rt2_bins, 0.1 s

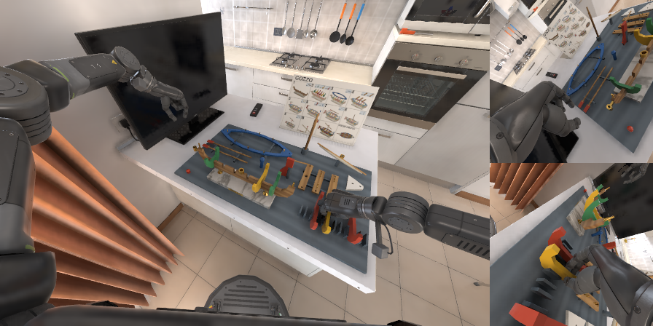R 350 -279 942, 28 -14 -95, 45 89 0, 6, tips 15 37 125, 24 57 126, 6 58 125, -10 40 60, -21 40 54. L 636 292 1134, 0 -1 -100, -60 80 -1, 13, tips 15 -27 124, 16 -67 126, 6 -43 74, -10 -40 66, -22 -39 60. Base. Head 3 47. Camera 72 3 1481, 68 3 -73, 5 -100 0

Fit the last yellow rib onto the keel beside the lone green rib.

0 127 129 133 127 128 128 255 128 128 128 128 128 128 128 128 128 128 128 127 128 128 127 128 128 128 128 128 128 221 128 128 128 128 128 128 128 128 128 128 128 128 128 128 128 128 128 128 128 128
